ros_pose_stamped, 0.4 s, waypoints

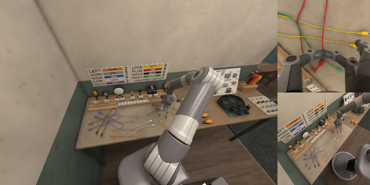R 460 -364 54, -8 8 -99, -69 71 12, 0, tips 0 -11 159, 30 95 176, 0 7 162, -30 95 176. Base. Camera 14 122 890, 64 -29 -71, -41 -91 0
pose: {position: {x: 0.4599, y: -0.3642, z: 0.0543}, orientation: {x: 0.377, y: -0.925, z: -0.054, w: 0.020}}
gripper: {position: 0.0000}
thumb: {thumb_x: 0.0000, thumb_y: -0.0113, thumb_z: 0.1591}
index: {index_x: 0.0303, index_y: 0.0946, index_z: 0.1760}
middle: {middle_x: 0.0000, middle_y: 0.0066, middle_z: 0.1620}
ring: {ring_x: -0.0303, ring_y: 0.0948, ring_z: 0.1762}
base: {forward: 0.0000, left: 0.0000, turn_left: 0.000}

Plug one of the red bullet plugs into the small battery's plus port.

pose: {position: {x: 0.4616, y: -0.3799, z: 0.0371}, orientation: {x: 0.376, y: -0.925, z: -0.050, w: 0.019}}
thumb: {thumb_x: 0.0000, thumb_y: -0.0103, thumb_z: 0.1571}
index: {index_x: 0.0303, index_y: 0.1046, index_z: 0.1710}
middle: {middle_x: 0.0000, middle_y: 0.0036, middle_z: 0.1580}
ring: {ring_x: -0.0303, ring_y: 0.1048, ring_z: 0.1712}
